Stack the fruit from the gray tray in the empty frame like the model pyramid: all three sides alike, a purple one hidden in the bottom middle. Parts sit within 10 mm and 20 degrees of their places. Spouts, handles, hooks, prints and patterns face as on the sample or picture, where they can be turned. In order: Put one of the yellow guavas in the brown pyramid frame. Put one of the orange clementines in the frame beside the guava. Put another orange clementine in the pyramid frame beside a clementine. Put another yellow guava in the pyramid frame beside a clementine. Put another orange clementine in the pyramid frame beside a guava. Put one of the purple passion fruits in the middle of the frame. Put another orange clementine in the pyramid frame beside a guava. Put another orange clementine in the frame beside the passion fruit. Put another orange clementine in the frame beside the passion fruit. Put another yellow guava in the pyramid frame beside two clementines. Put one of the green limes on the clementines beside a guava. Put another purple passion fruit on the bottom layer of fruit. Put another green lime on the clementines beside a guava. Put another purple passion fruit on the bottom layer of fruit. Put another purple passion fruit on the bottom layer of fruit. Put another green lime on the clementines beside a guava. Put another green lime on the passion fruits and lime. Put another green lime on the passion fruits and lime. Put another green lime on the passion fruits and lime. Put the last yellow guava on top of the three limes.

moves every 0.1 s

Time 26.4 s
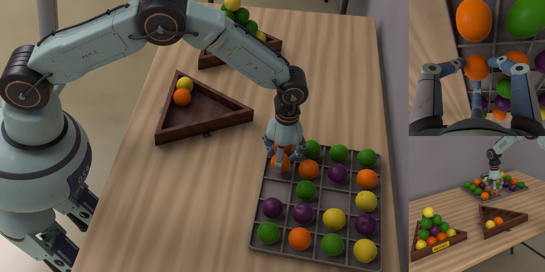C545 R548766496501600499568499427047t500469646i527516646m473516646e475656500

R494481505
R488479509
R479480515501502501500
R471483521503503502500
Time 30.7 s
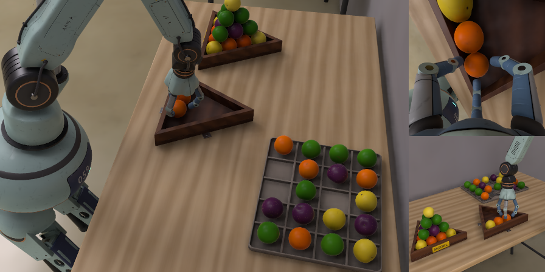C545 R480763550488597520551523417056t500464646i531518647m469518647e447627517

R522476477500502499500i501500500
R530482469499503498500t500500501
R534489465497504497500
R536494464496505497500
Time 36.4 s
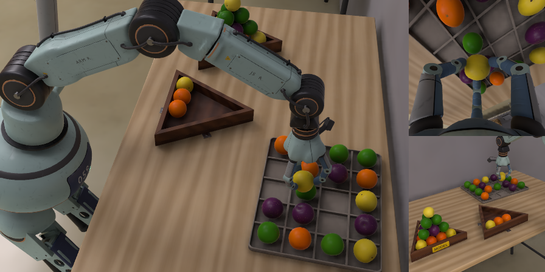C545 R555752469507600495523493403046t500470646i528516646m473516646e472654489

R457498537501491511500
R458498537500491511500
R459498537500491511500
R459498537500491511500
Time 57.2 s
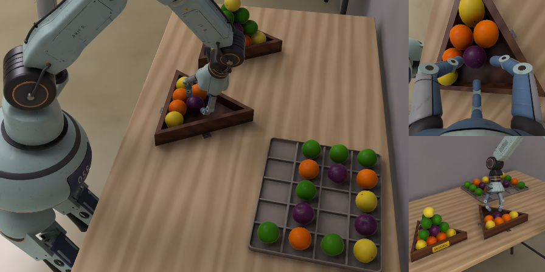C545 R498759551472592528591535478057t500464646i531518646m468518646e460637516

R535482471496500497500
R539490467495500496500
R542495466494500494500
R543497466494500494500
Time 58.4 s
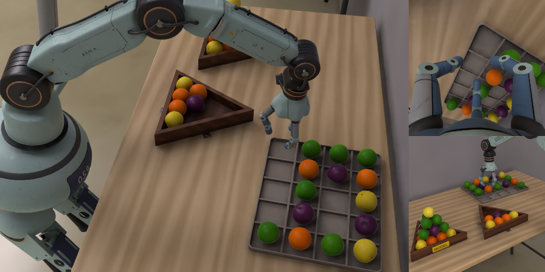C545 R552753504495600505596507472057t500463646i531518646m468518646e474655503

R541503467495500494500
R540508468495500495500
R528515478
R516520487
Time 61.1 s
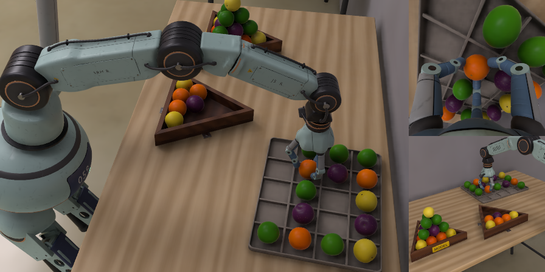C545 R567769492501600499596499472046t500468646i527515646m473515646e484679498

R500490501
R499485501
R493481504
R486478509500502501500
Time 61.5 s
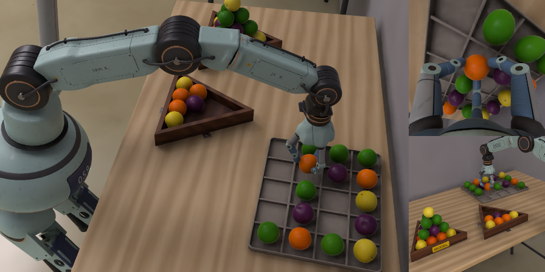C545 R566763492501600499596499472046t500468646i527515646m473515646e482674498

R476479516500506502500
R468483520500509504500
R461488524500512506500
R457491527501514507500
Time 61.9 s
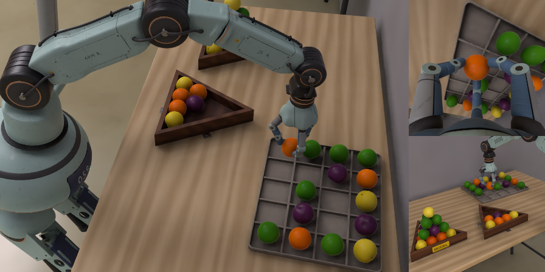C545 R553755501496600500592503460046t500468646i527515646m473515646e476657502

R455494528501515507500
R454495529501515507500
R454495529501515508500
R455495529501514508500
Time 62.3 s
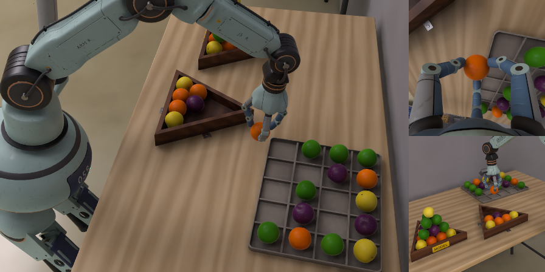C545 R534753514487599503580512441046t500468646i527515646m473515646e467645506

R455495528501514508500
R455495528501515507500
R455495528501515507500
R455496528501515508500
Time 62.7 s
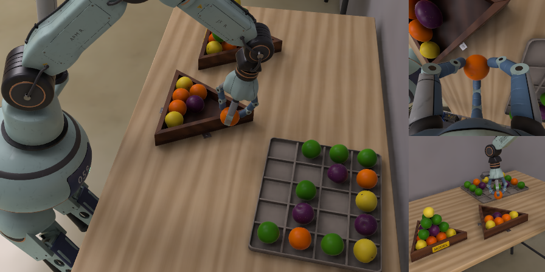C545 R514751527479597508564520426046t500468646i527515646m473515646e459636510

R456497528501514508500
R457499528501514507500
R462504524501511505500
R469509519501506503500
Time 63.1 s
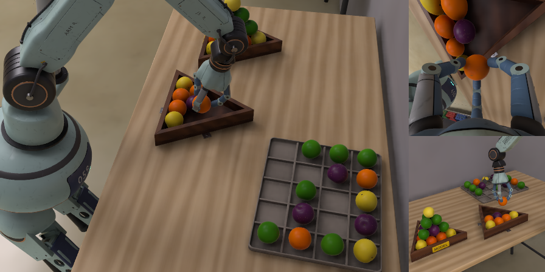C545 R496751539472595514546526415046t500468646i527515646m473515646e453630513

R481513512500503502500
R491514506
R497509502
R500503500
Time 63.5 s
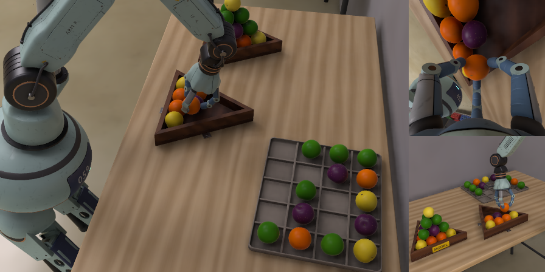C545 R490756543471595515543527414046t500468646i527515646m473515646e453631515

hold
hold
hold
R500506500
R500513500501500500500
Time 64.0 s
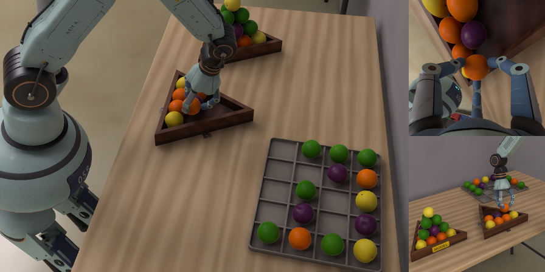C545 R490757543471595515544527414046t500468646i527515646m473515646e454632515

R500516500
R500516499
R500513499
R500509500t500506498i494496498m507496498
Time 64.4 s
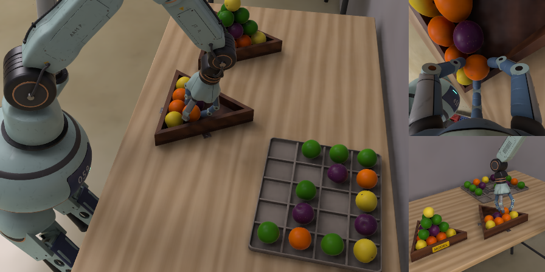C545 R490764542471594516544528414046t500468646i527515646m473515646e458635516

R500505500t500502499i498499499m502498499
R500503500t500499500i501501500m499501500
Rt500497500i503502500m497502500
Rt500497500
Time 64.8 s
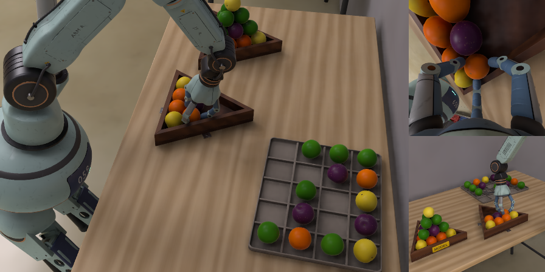C545 R490765542471594516544528414049t500467646i528516646m472516646e459636516

Rm497502500
Rt500498500i502501500
R500499500i502501501
R503491498m498501501
R506483494
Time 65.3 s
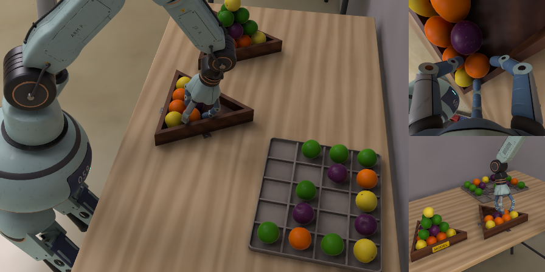C545 R491764542471594516544528414056t500464646i531518646m469518646e458635516

R513478483
R521478471500499499500t500500501
R527483461499498497500
R528490455498497496500
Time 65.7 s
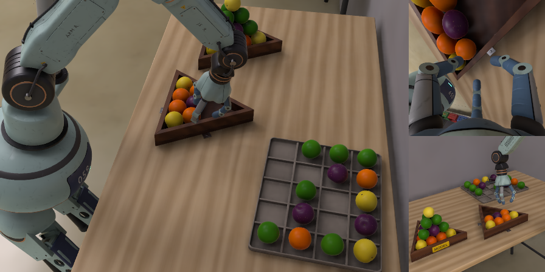C545 R499755530473595515545527415057t500464647i532518647m468519647e456633510

R529495453498496495500
R529498453498496495500
R529499452497496495500
R529499452497496495500
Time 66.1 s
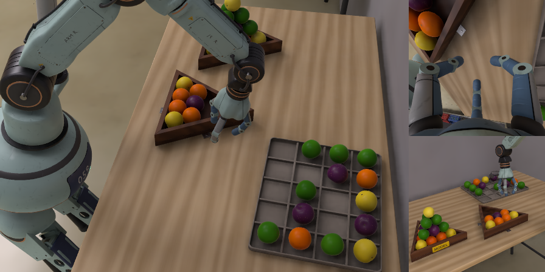C545 R511753509479597511552521417057t500464647i532518647m468519647e458635502

R529499453497496495500
R529499452498496495500
R528499453498496495500
R529499452497497495500
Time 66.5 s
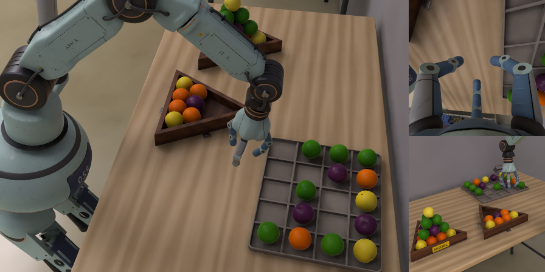C545 R523753488485599507558515420057t500464647i532518647m468519647e462640494

R529499453497497495500
R529499453498496495500
R529499452498496494500
R529499452498496494500
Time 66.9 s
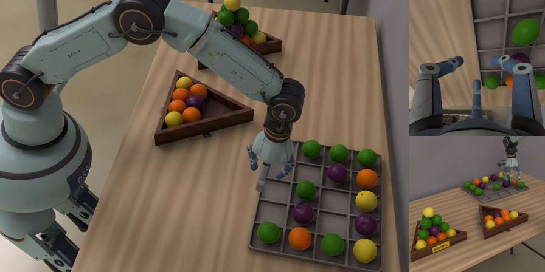C545 R535752466492600504563508423057t500464647i532518647m468519647e467648485

R528499453498496495500
R529501453497497495500
R529504454497497495500
R527509456498497496500
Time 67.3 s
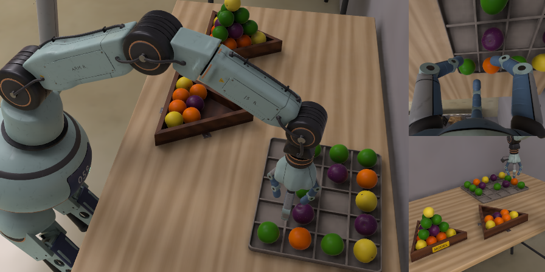C545 R547753446498600500567501426057t500464647i532518647m468519647e472661476

R519516468
R511519483
R505513493
hold
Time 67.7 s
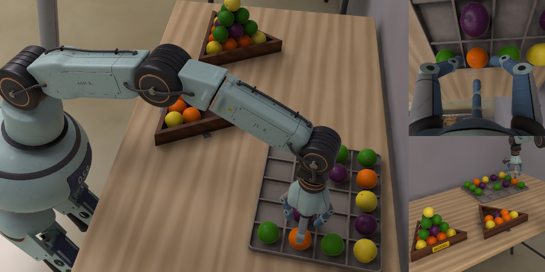C545 R553759436500600499568500427057t500464647i532518647m468519647e476675470

hold
hold
hold
R501506500500500499500
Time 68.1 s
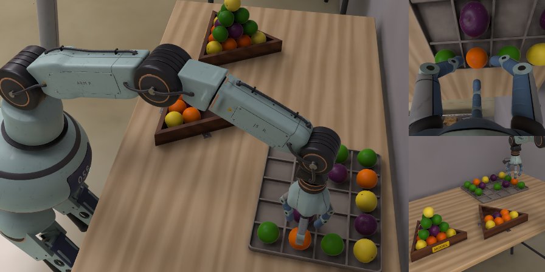C545 R553759436500600499568499427057t500464647i532518647m468519647e476674470

R501513500
R500517501
R500517501
R500513501
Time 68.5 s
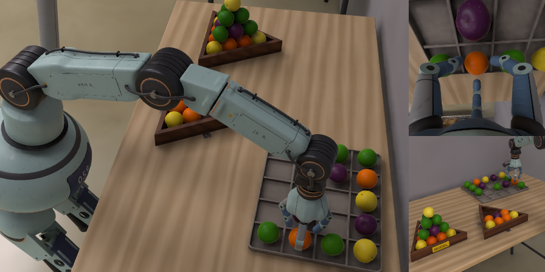C545 R553766436501600499568499427057t500464647i532518647m468519647e477677470

R500510500t500506500i496498500m505497500
R500506500
R500503500t500506500i496498500m505497500
R500501500t500501500i496498500m501500500
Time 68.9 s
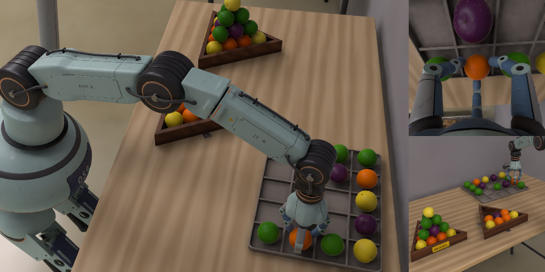C545 R553769436501600499568499427049t500469647i529517647m471517647e477678470

Rt500504499i496498499m505497499
Rt500507497i492495497m509495496
Rt500510496i489493496m513492495
hold
Rm511493496
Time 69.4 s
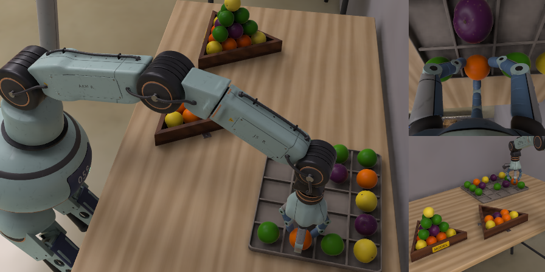C545 R553769436501600499568499427046t500470646i528516646m473516646e477678470

hold
R500498500
R500495500
R500489500
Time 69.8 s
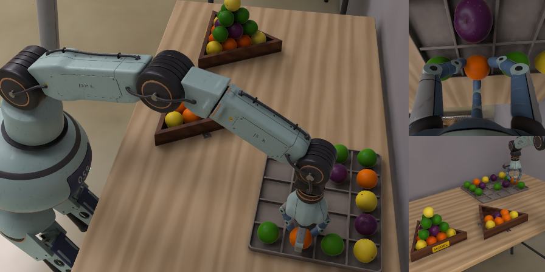C545 R553767436501600499568499427046t500470646i527516646m473516646e477678470

R500484501
R498478506500499500500
R495473513
R490474524502498501500
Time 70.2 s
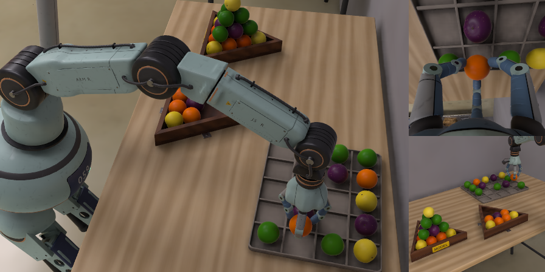C545 R552758440501600499569499427046t500470646i527516646m473516646e475670472

R485477535504496501500
R481485544505494501500
R479491549505493502500
R479496551506493503500
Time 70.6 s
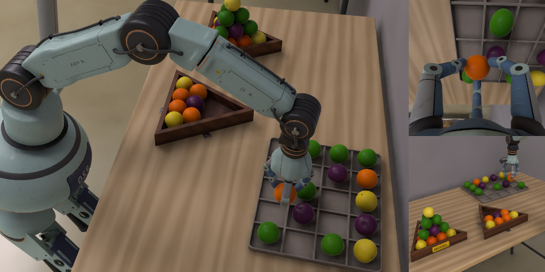C545 R544752460499600506575505434046t500470646i527516646m473516646e470654480

R478498551506493503500
R478498552506493502500
R479498551506493502500
R478498552506493502500
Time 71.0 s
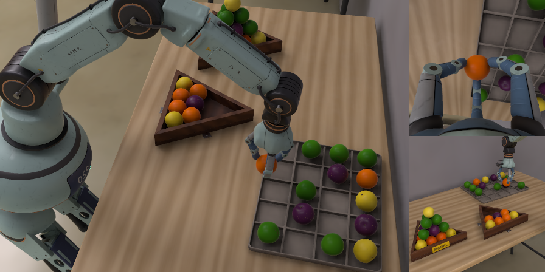C545 R535751483495599514581512443046t500470646i527516646m473516646e465645488

R478498551506493502500
R479498551506493503500
R479498551506494503500
R479498551506494502500
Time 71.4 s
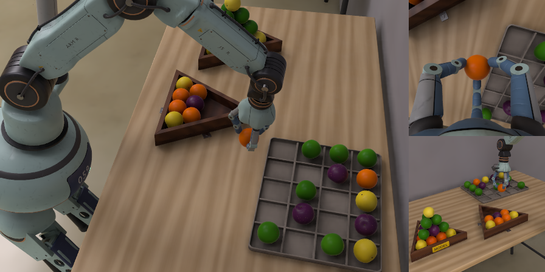C545 R526751506490597521586519453046t500470646i527516646m473516646e462639497

R479498550506493502500t500508498i489494496
R479498551507493502500
R479499552507493502500
R480499551506493502500
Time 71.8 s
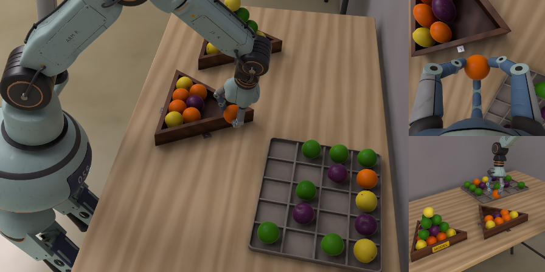C545 R517750529486595529590525464046t500470646i527516646m473516646e459635504

R479498552506493502500
R478499552506493502500
R480502550506494502500
R482507544504496502500
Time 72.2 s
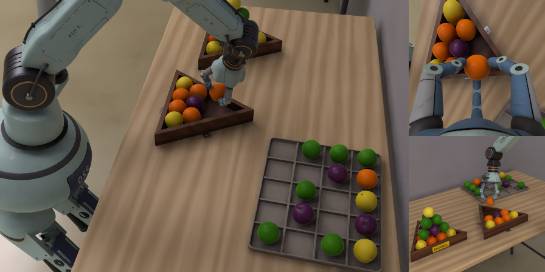C545 R508750551480592534592529475046t500470646i527516646m473516646e457634513

R486511535503497501500
R491514522
R496514510
R498509503
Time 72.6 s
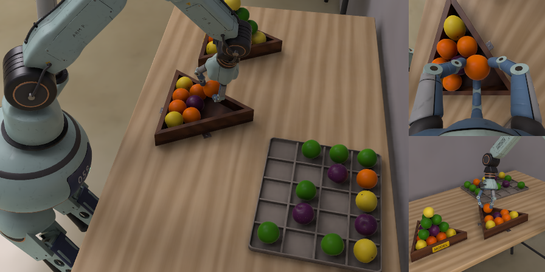C545 R505756560479591536593530478046t500470646i527516646m473516646e459637518

hold
hold
hold
R501500500
hold
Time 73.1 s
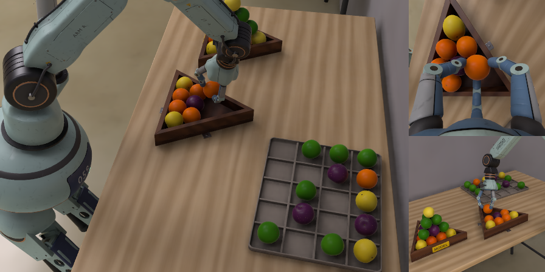C545 R505756560479591536593530477046t500470646i527516646m473516646e460637518

hold
hold
R500507500
R500514500
R500517500
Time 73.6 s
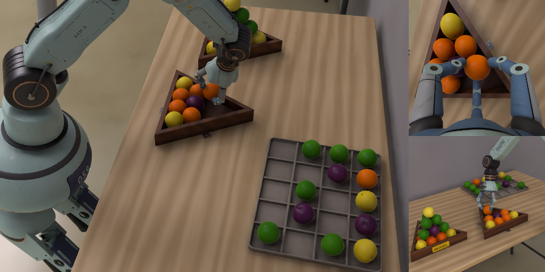C545 R505759560479591536593530477046t500470646i527516646m473516646e461639518

R500516499
R500513499499501500500
R500509500t500506498i492495497m508495498
R500505501500500500500t500502499i497498499m503498499
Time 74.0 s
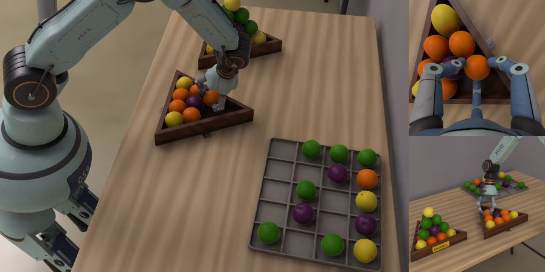C545 R505765560479591535592530476046t500470646i527516646m473516646e464642519

R500503500t500499500i501501500m499501500
Rt500497500i503502500m498502500
Rt500496500i504503501m497502500
hold
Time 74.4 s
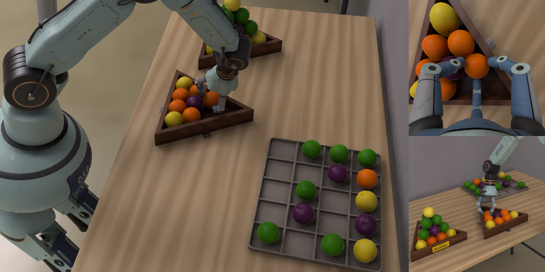C545 R505766560479591536592530477050t500467646i528515645m470517646e464642519

Ri504503501
R500500500i504504501
R502493498i504504501
R506484494
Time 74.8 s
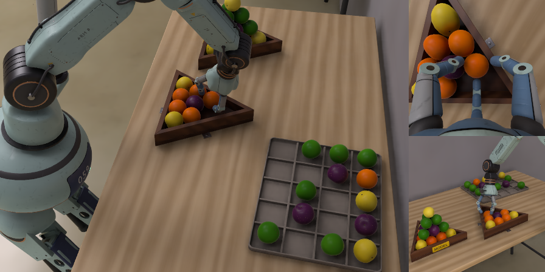C545 R506764559479591535592530477056t500465646i532519647m469518646e464642519

R515478485499502499500t500499500i500501500
R525477477499504497500i499499500
R534482470498508495500t500499500
R539489467497512493500
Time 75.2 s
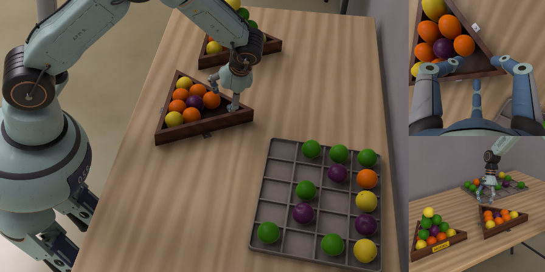C545 R518755548487593535591525468057t500464646i532519647m469518646e462639513

R541494467496514492500
R541496467496514491500
R542497466496514490500
R542498466496514491500
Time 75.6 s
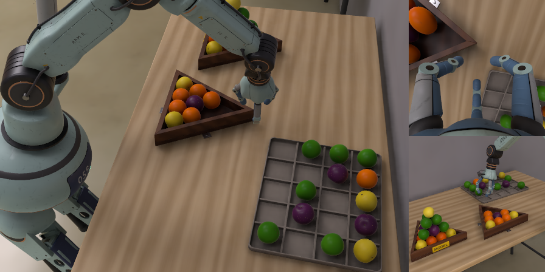C545 R536753533506595530585511448057t500464646i532518647m469518646e463640507

R541498467496514491500
R541498468496514491500
R542498468496513491500
R543498467496514490500
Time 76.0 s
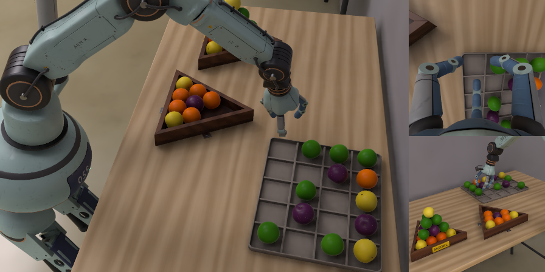C545 R554752517524595522573498432056t500464646i532518647m469518646e466644503

R542498467496514490500
R542498467496514490500
R543499467496514491500
R543499468496514491500
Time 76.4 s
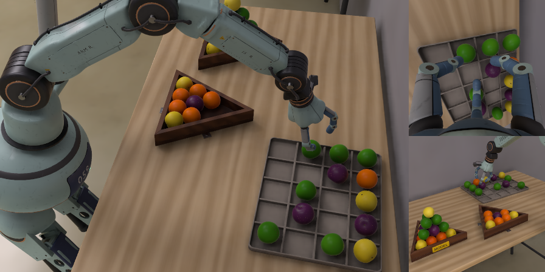C545 R573751502539592510556485419056t500464646i532518647m469518646e471650500

R543499468496514490500
R543500468496514490500
R543504470496512492500
R541509472497510493500
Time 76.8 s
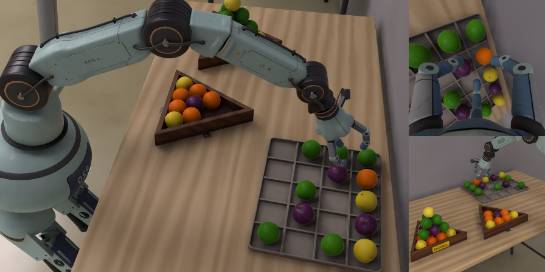C545 R591752488550586497537475411056t500464646i532518647m469518646e478663497

R532515480498506495500
R520518489
R509512496
hold
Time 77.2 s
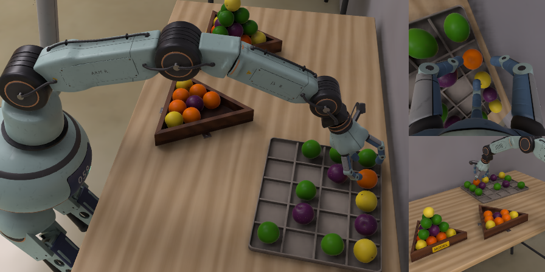C545 R599757483553585494534473410056t500464646i532518647m469518646e483677495

hold
hold
hold
R503508500
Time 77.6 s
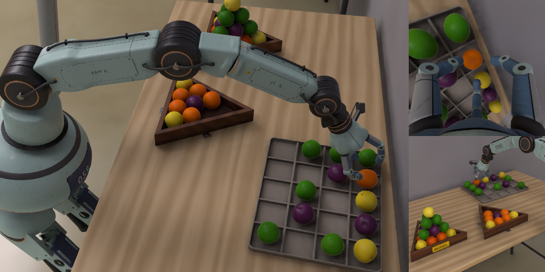C545 R599758483553585494534472410056t500464646i532518647m469518646e483677495

R505517500
R506522500
R507521500
R505518500
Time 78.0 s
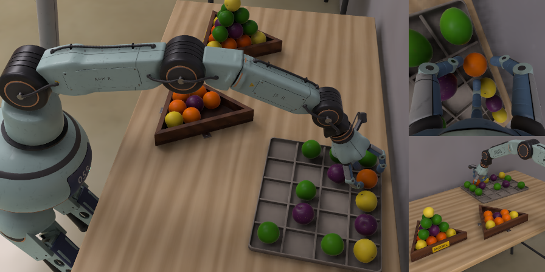C545 R601767483553585494534473410056t500464646i532518647m469518646e485686495

R504512500t500505500i496497500m504498500
R502506500
R501504500t500505500i496498500m504498500
Rt500502500i499500500m501499500
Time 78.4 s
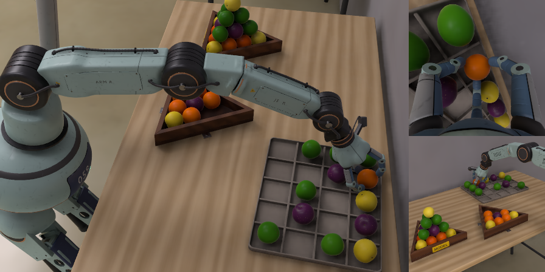C545 R602769483553585494534472410050t500468647i529517647m472517647e486691495

Rt500503499i495498499m504498499
Rt500506498i491495497m508495497
Rt500508497i488492496m512493496
Rm511493496
hold
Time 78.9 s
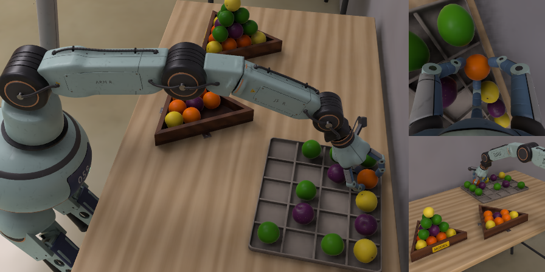C545 R602769483553585494534472410046t500469646i528515646m473516646e486691495

Ri489494496m510494497
R500498500
R500495500
R500489500
R498483500
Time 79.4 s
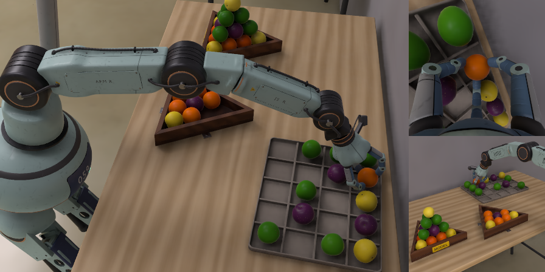C545 R602767483553585494534472410046t500469646i527515646m473515646e486689495

R495477502
R491471505501500502500
R482468511501499506500
R472470516501497509500
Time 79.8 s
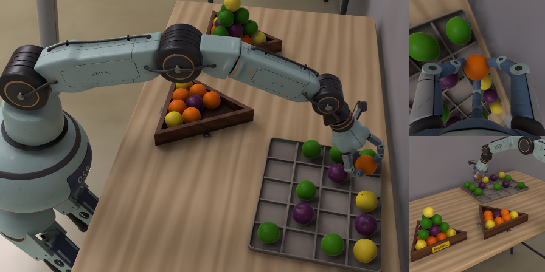C545 R598756485550586495535474410046t500469646i527515646m473515646e483677496

R462477522502496512500
R456486527502496515500
R454493529502496517500
R453497530502495517500
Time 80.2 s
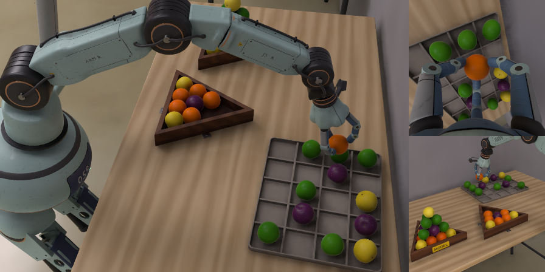C545 R580749497532595500544485412046t500469646i527515646m473515646e477661500

R453499530503495516500
R452499530503495516500
R453500529502496517500
R454500530502496517500
